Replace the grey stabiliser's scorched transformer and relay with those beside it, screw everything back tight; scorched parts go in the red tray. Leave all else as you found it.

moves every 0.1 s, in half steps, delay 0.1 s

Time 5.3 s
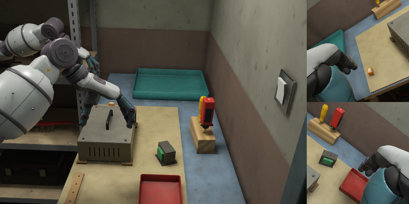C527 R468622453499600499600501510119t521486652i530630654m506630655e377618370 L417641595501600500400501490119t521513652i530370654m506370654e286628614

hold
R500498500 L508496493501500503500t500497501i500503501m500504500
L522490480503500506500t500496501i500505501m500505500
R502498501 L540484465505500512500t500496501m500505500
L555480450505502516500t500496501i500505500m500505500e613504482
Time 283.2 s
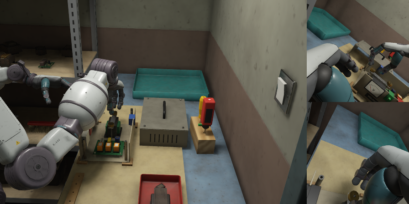C527 R462659543500600500530500595033t521531653i533585655m509585654e418643419 L402654556557539427421500439105t521505653i530379655m506379654e237644570

R502500501501488503500
R502502501500476504500
R504502500499464506500
R504504500500456509500
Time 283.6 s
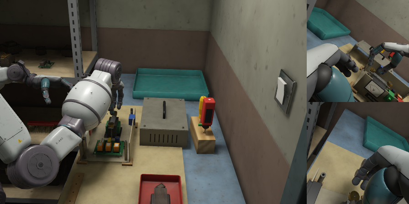C527 R462659543498600500518501598033t521531653i533585655m509585654e420641419 L402654556557539427421500439105t521505653i530379655m506379654e237644570

R502506501501456510500
R502510501501460507500
R502514501500474504500
R500516500499486502500t500502500i500498500m500499500
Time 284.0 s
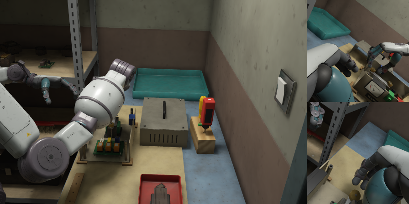C527 R462660543493600499490501599033t521531653i533585655m509585654e428636420 L402654556557539427421500439105t521505653i530379655m506379654e237644570

R498512499t500505500i500495500m500496500
R500504500t500505500
Rt500505500i500495500m500496500
Rt500505500i500495500m500496500
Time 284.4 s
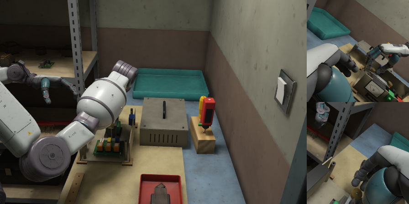C527 R462662543493600498484501599026t521535653i533580655m509582654e428636421 L402654556557539427421500439105t521505653i530379655m506379654e237644570

Rt500505500i500495500m500496500
Rt500500499i500495500m500496501
Rt500500499i500494500m500496500
Ri500500499m500495500
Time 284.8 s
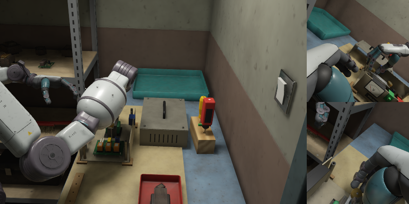C527 R462662543493600497484501599020t521536653i533575655m509577655e429636421 L402654556557539427421500439105t521505653i530379655m506379654e237644570

Rm500495500
Rm500495500
Ri500501500m500498500
Rt501515496i499494498m500494496
Rt503527491i498488496m499488493
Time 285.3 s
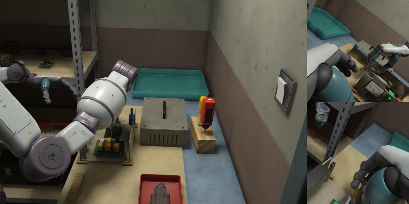C527 R462663543493600498484501599018t521536653i533576654m509573655e428636421 L402654556557539427421500439105t521505653i530379655m506379654e237644570

R500500500502504501500t502521494i499491497m499491495
R500500500502524501500t502521494i499491498m499490496e479516493
R500500500500546500500t503525492i498489497m499489495
R500500500500556500500t505529490i498487496m499487494
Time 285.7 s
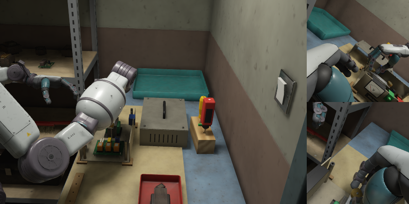C527 R462663543492600499491501600014t520539652i534574654m508572654e427637421 L402654556557539427421500439105t521505653i530379655m506379654e237644570

R500500500500558500500t507533488i497486495m499484492
R501502498500560500500t510536485i497485494m499481490e447534501
R501502498500560500500t512538484m499479489
R501502498498560499500t515538484
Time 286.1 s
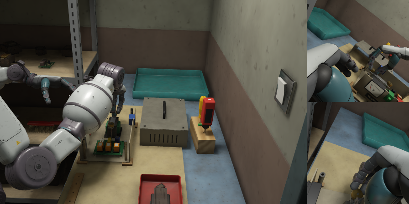C527 R462662543491600502532501595013t514539652i533571653m508574655e417643419 L402654556557539427421500439105t521505653i530379655m506379654e237644570

R502502501498560499500i497485494m500482491
R499500502498558499500
R499500502498558499500
R499502502498560499500t517536485i496483493
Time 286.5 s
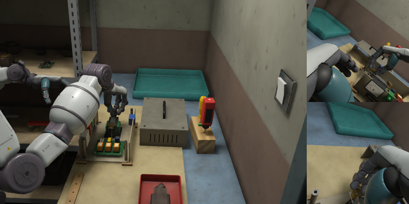C527 R462663543493600506569501572010t513541651i534572654m509571653e406651424 L402654556557539427421500439105t521505653i530379655m506379654e237644570

R498502499498560499500
R496500503498552499500t519536485i496482492m498485492
R496500507498544499500i496480491m499491495
R496500507497538501500
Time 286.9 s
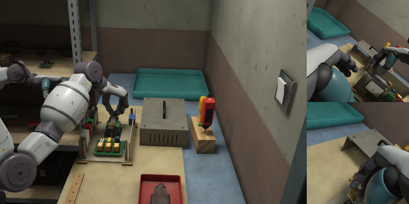C527 R463663542496600508593501538006t513543651i534573654m509565651e396657434 L402654556556539427421500439105t521505653i530379655m506379654e237644570

R496500507497532501500t521534485i496479491
R496500507498526499500
R495500509500520500500t523533485
hold
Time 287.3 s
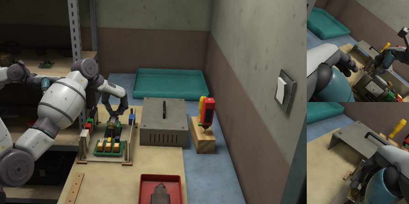C527 R463663542498600508599501514004t512545650i534573654m509564650e390660442 L402654556557539427421500439105t521505653i530379655m506379654e237644570

hold
R496498511498500499500
Rt523531486i496478490m499494497
hold
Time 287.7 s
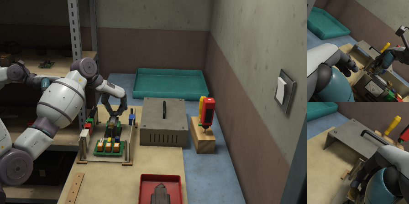C527 R463663541499600508600500509002t513546650i534573654m509562649e389660443 L402654556557539427421500439105t521505653i530379655m506379654e237644570

R499500502500500500500
Rt524532485i494477489
R498500508
hold
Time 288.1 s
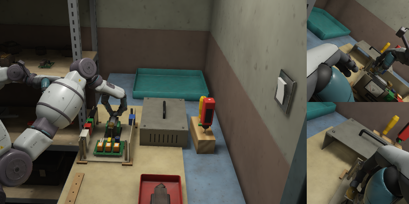C527 R463663540500600508600500508001t517545650i534574654m508560649e389660442 L402654556557539427421500439105t521505653i530379655m506379654e237644570

Rt516527488i499481492
R497500514499498502500t508512497i500492497m500498499
R496498520501496503500t500499500i501500500m500501500
R496498520501496503500i500501500
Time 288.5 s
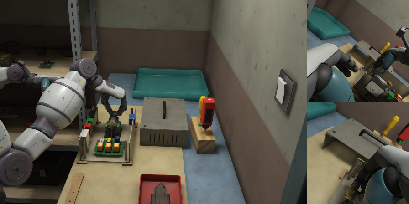C527 R463663541499600508600500509002t516545650i531574654m508560649e389660443 L402654556557539427421500439105t521505653i530379655m506379654e237644570

Rm500501500
R496500511500498500500t505500500i500501500m500502500
R497498510t505499500i500502500m500504501
R497496510t507495501i500507500m501513503
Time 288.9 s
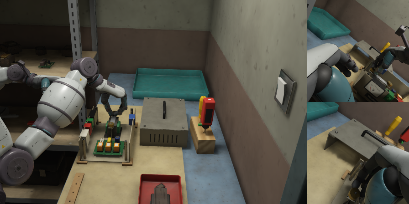C527 R463663542498600508600501510006t512542650i531576654m508561648e390660443 L402654556557539427421500439105t521505653i530379655m506379654e237644570

R497494510t509497502i501504500m501516505
R497482510496498500500t510494502i502506500m501522505
R497470505491498500500t508491502i502506501m501525505
R495462472492504498500t502493501m500512502
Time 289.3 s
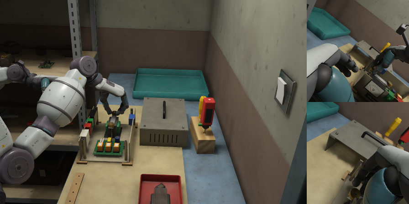C527 R462662542499600508599501510020t519537652i532581654m509572651e390660445 L402654556557539427421500439105t521505653i530379655m506379654e237644570

R490462431494508499500t498497500i501502500m500502500
R487462404496512500500t497500500m500496500
R487462399496512500500i500499500e497498443
R490470415496510500500i500499500e500496450
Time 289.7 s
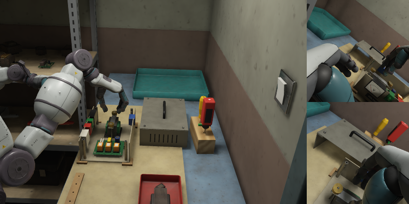C527 R460653530500600503600500505036t522531653i534586655m509587654e391659440 L402654556557539427421500439105t521505653i530379655m506379654e237644570

R495478438496508500500e500496466
R503486465e504496484
R510492485e509496496
R509498496e509496500
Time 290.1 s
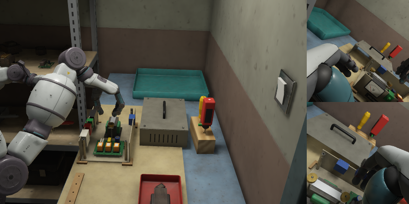C527 R459647516501600501600499499035t522530653i534585655m509586654e390659432 L402654556557539427421500439105t521505653i530379655m506379654e237644570

R504502500499500502500
R500500500
hold
hold
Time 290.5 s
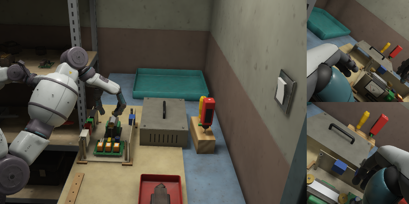C527 R460647516500600500600500499035t522530653i534585655m509586654e391658432 L402654556557539427421500439105t521505653i530379655m506379654e237644570

hold
R514500508
R532498517
R554498527
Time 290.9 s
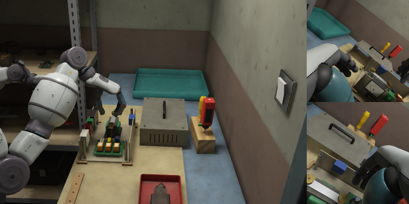C527 R460647516500600500600500499035t522530653i534585655m509586654e392658432 L402654556557539427421500439105t521505653i530379655m506379654e237644570

R573498538
R590496547e560478549
R601494553e566474555
R604494555e564470558
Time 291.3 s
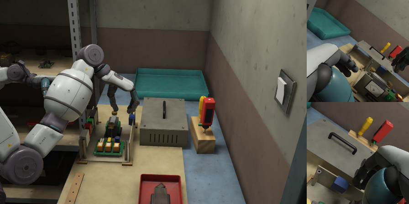C527 R473647522499600500600501499035t522530653i534585655m509586654e402655441 L402654556557539427421500439105t521505653i530379655m506379654e237644570

R604496555e559468558
R604492555e558464557
R601494553e556462556
R591494550e548462549
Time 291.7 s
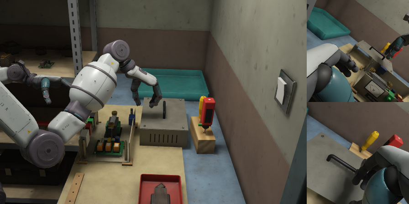C527 R496646534499600499600501499035t522531653i534585655m509586654e416648455 L402654556557539427421500439105t521505653i530379655m506379654e237644570

R577496542e540466540
R554500527
R531506515
R514504508
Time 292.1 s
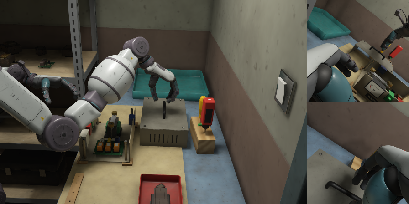C527 R515645545499600499600501499035t522531653i534585655m509586654e425640464 L402654556557539427421500439105t521505653i530379655m506379654e237644570

hold
hold
hold
hold
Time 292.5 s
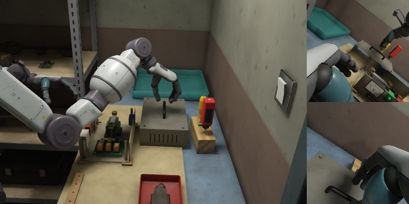C527 R517646546500600500600500499035t522531653i534585655m509586654e425640465 L402654556557539427421500439105t521505653i530379655m506379654e237644570

R500498500e521488478
Re540476456
Re547468448
Re545466452
